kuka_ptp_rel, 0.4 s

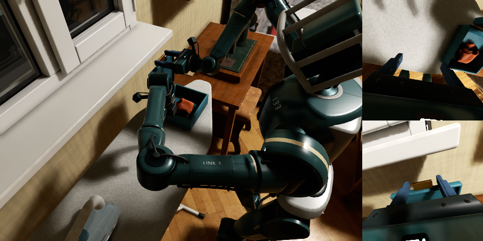R joints 129 19 -145 117 -164 69 -43, 594 -131 1137, 99 -1 -14, -1 -100 1, 68. L joints 97 32 -93 98 -83 85 -110, 465 93 1028, 1 -9 -100, 8 -99 9, 98. Torso joints 428. Base. Camera 117 649 1762, 30 -60 -74, -89 -45 0

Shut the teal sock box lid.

R: PTP_REL {A1 -0.14, A2 -0.57, A3 -0.53, A4 -1.02, A5 -0.08, A6 -0.76, A7 0.52}
L: PTP_REL {A1 -0.13, A2 0.01, A3 -0.07, A4 -0.04, A5 -0.11, A6 -0.11, A7 -0.06}
SET_torso({t1 0.8})
